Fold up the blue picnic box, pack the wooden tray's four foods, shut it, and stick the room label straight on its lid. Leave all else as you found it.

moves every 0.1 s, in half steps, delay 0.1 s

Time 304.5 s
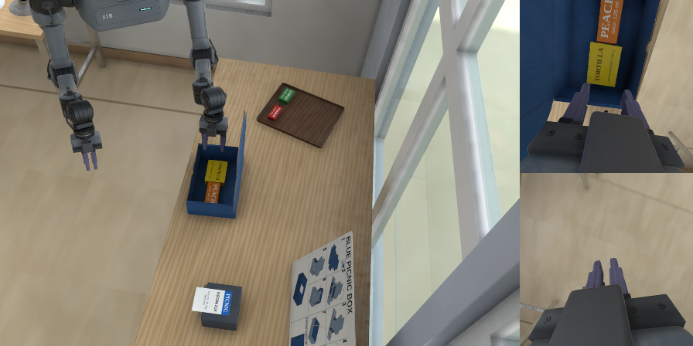C555 R368855494502593463405490469015e328835590 L473856523499598478401502514054e459833617

L511500602501504497500
L517502602501504497508
L525504601501504497500
L536504596501506497500
L548504589501508497500
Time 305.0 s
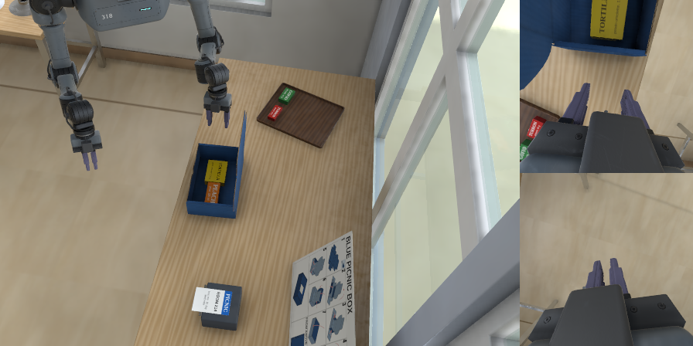C555 R368855494502593463405490469015e328836590 L477855550501598478402505518054e463835643

L557506584501508497500
L568508578501508496500
L574510571501508496500e466496523
L580510565502508495500e472498506
L585510561502508495500e473502488
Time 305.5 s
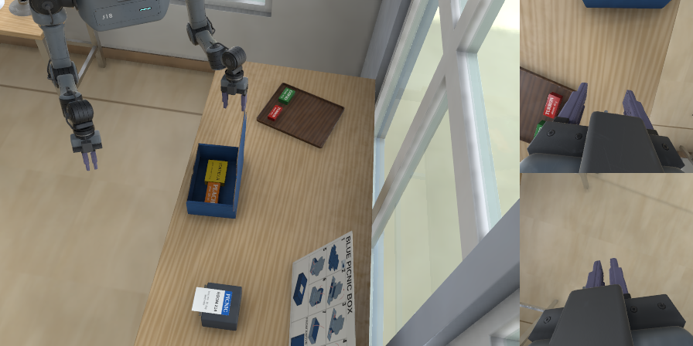C555 R368855494502593463405490469015e328835590 L493857573501598478404507526062e452834656

L583512560501508496500e479504478
L583512560501508496500e490506472
L585510559502508493500
L585510561502508495500
L585510561501508496500
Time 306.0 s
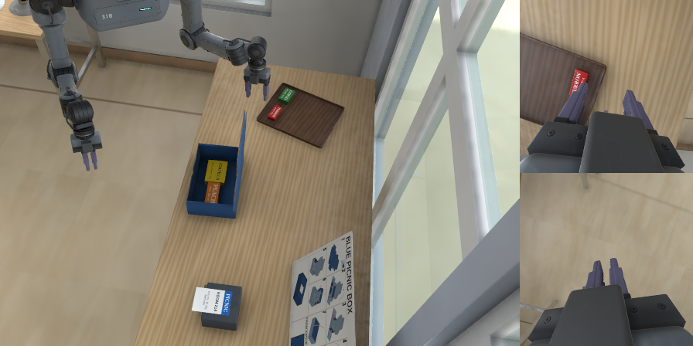C555 R368855494502593463405490469015e328835590 L518860592504598479407512534062e448835648

L585510559501508496500
L583512560501508496500
L585510561502508495500e545500471
L583510560502508495500e553498475
L577508556501508496500e551496476
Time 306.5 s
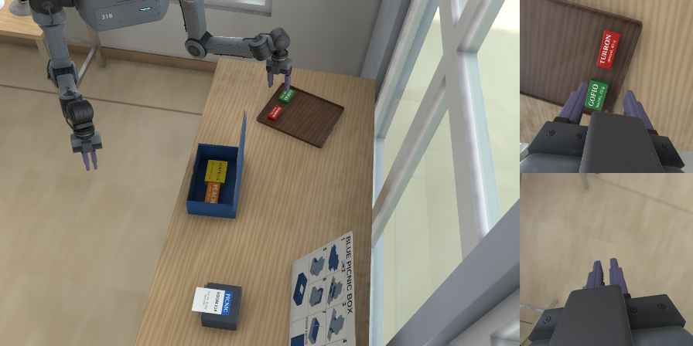C555 R368855494502593463405490469015e328835590 L538862607506598479410514541062e455836639

L548506534
hold
hold
hold
L493518492503502509500
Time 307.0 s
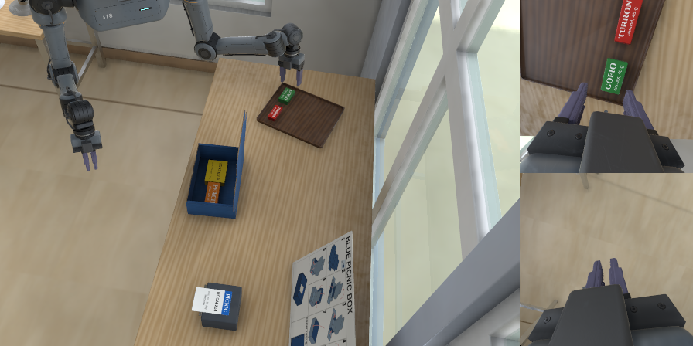C555 R368855494502593463405490469015e328835590 L549864615507597479412516544062e462835636

L486538486504504522500
L486546484504502522500
L487548488504502518500
L491550493501502510500
L497548497499500503497
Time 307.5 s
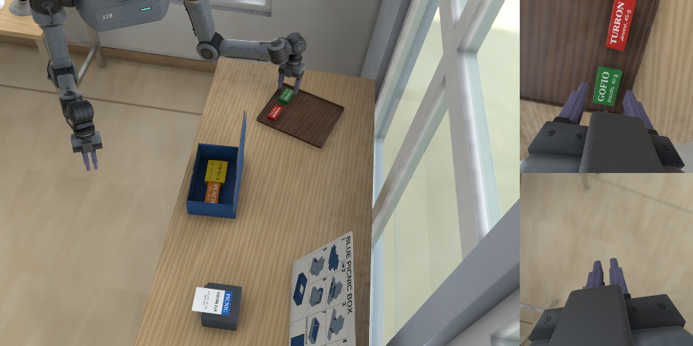C555 R368855494502593463405490469015e328835590 L546873612492598482411501546062e466835635

L499538498500500500500
L500528500
L501516502
L501506502500500500497
L500500500
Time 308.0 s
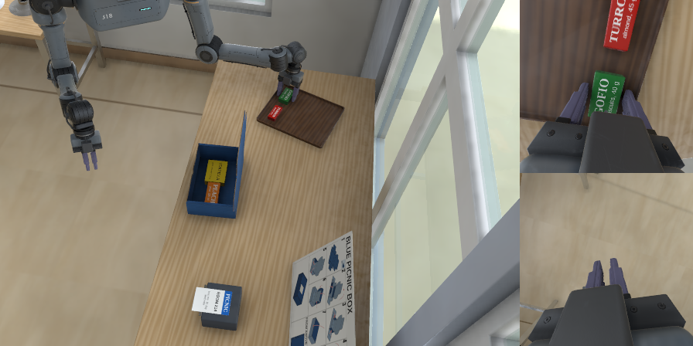C555 R368855494502593463405490469015e328835590 L546882612490598482412500547059e464835630

L500498500500500500497
hold
L500500500500500500497
hold
L500500500500500500497
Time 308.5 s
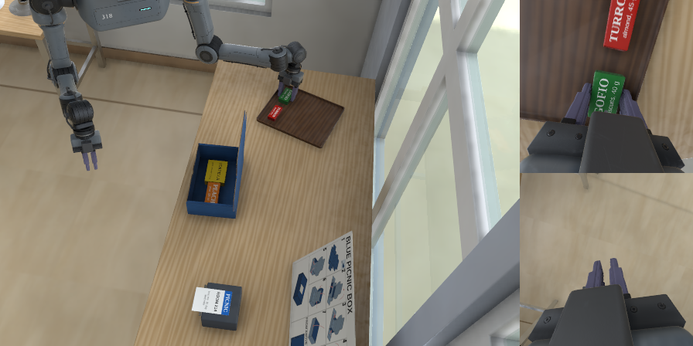C555 R368855494502593463405490469015e328835590 L546882612490598481412500547050e464835630

hold
L500500500500500500497
hold
L500500500500500500497
hold
L500496500
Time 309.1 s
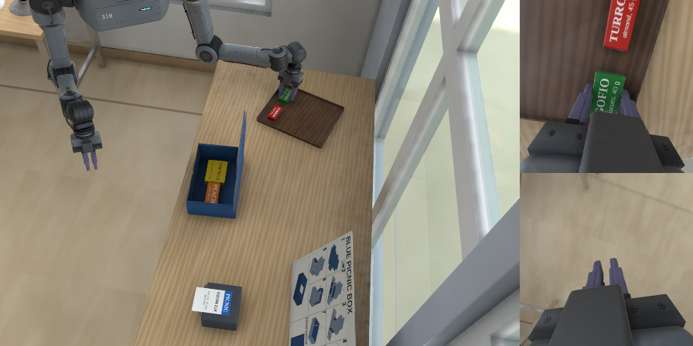C555 R368855494502593463405490469015e328835590 L546882612490598481412500547044e464835630

L500476500500500500497
L502454499
L503442501e513498531
L500446500e515498531
L500468500500500500500
